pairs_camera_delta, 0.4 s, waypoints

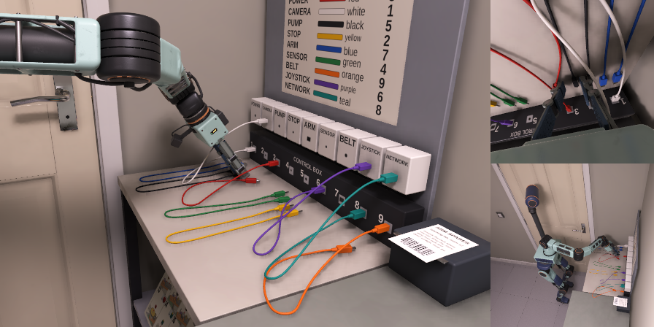R -19 15 1109, 50 69 52, -44 -30 84, 36. Base. Camera 405, 1 -94 -33

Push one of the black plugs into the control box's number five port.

position x=-2 y=+1 z=-1 rotation rx=-0.2 ry=+0.0 rz=+0.1 | base forward=+0 left=+0 turn_left=+0.0
